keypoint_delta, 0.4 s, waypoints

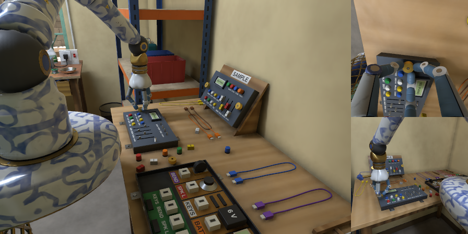R -138 378 881, 0 100 0, 100 0 -7, 20, tips 0 -22 145, 12 11 145, -12 11 145. Base. Camera 426, 1 43 90, 100 -1 0

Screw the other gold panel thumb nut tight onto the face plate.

R531480428491501512508501485t500498501i509502501m492502501 B500500500
